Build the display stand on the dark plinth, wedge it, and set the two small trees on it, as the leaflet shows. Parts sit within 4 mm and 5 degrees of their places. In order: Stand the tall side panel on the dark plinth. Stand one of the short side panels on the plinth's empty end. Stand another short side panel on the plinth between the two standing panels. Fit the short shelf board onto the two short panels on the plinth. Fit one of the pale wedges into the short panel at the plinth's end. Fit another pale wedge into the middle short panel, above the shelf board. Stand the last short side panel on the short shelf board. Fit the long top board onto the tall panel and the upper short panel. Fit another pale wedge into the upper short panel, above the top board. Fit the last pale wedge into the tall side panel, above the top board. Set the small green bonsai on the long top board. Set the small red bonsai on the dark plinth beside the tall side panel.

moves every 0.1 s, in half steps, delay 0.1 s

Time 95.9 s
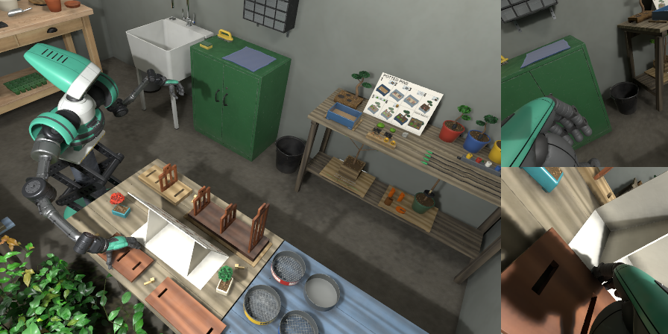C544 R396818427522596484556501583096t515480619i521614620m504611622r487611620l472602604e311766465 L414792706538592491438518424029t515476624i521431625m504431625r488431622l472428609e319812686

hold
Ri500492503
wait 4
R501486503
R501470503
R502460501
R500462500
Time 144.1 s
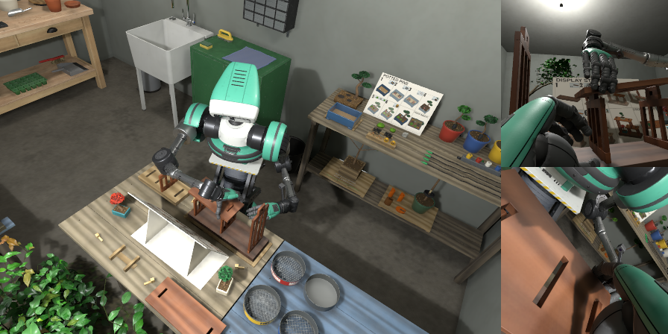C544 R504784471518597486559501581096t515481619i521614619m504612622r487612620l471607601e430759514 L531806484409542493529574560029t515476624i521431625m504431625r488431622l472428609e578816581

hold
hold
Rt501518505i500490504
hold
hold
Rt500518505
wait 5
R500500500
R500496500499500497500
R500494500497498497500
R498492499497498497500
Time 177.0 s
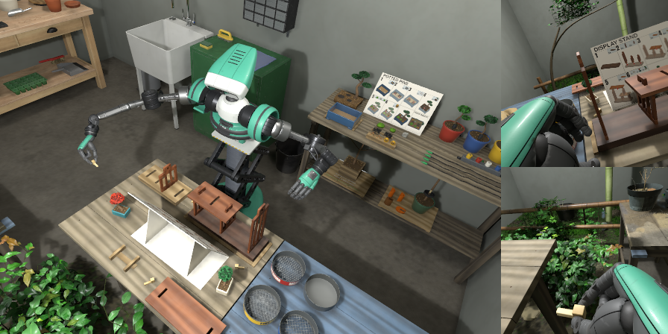C544 R324805558546574451427500432001t516536624i516560625m507544567r490540560l480537556e385766649 L574768489454588492547532582029t515475624i521432625m504431625r488431622l472428609e616776582

hold
hold
hold
hold
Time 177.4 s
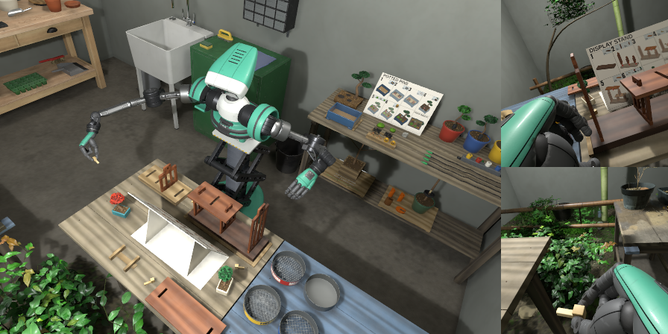C544 R323805561545575451426500433001t516536624i516560625m507544567r490540560l480537556e386766652 L572769488454588494548531582029t515475624i521432625m504431625r488431622l472428609e616776582

hold
hold
hold
hold
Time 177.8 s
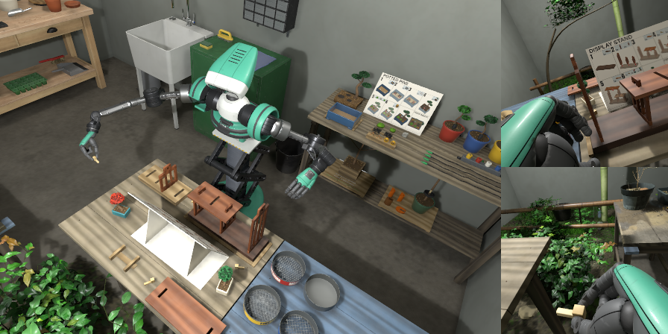C544 R323805562545574451426500433001t516536624i516560625m507544567r490540560l480537556e386766653 L572769489453588493548532582029t515475624i521432625m504431625r488431622l472428609e616776582

hold
R522490490
R547480478
R573470465500498500500
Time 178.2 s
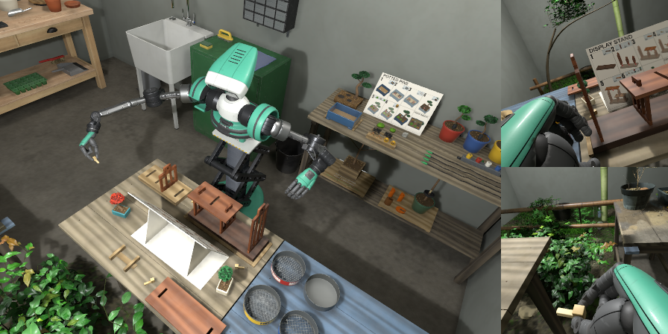C544 R325804561545574451426500433001t516536624i516560625m507544567r490540560l480537556e386766654 L572769489453588493548531582029t515475624i521432625m504431625r488431622l472428609e616776582

R583464458
R591460454
R593460455498498499500
R595460455499496497500
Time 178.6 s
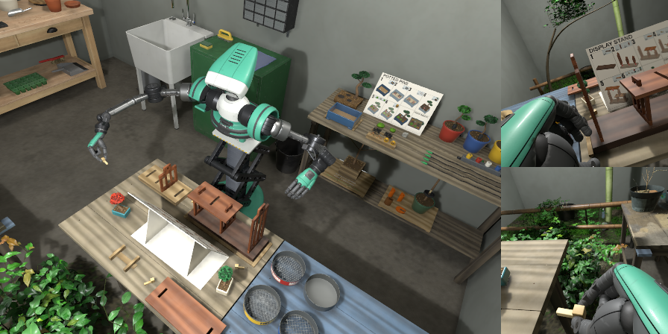C544 R341798553545575451427500432001t516536624i516560625m507544567r490540560l480537556e386763662 L572769489453588493548531582029t515475624i521432625m504431625r488431622l472428609e616776582

R595462454e499482504
R595462454e497482497
R595462455500498500500e497486491
R595464455500496500500e496492482
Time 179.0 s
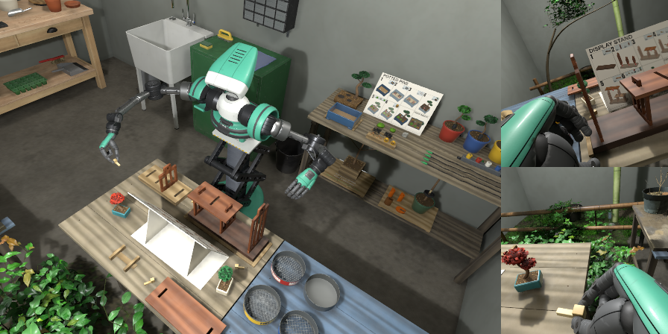C544 R360790544546574451428500431001t516536624i516560625m507544567r490540560l480537556e386760663 L572769489453588493548531582029t515475624i521432625m504431625r488431622l472428609e616776582

R595462455e495494475
R597466456501496498500e495494471
R597466454e495494463
R597470454498496499500e496494461
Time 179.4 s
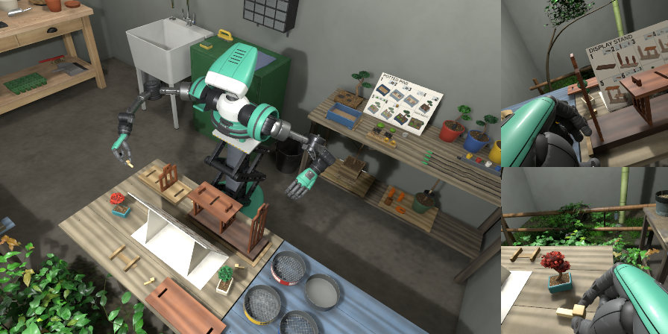C544 R380782535548574453429500429001t516536624i516560625m507544567r490540560l480537556e385758659 L572769489454588493548531582029t515475624i521432625m504431625r488431622l472428609e616776582

R599470457
R600474457500496500500
R600476457
R602480458500498500500
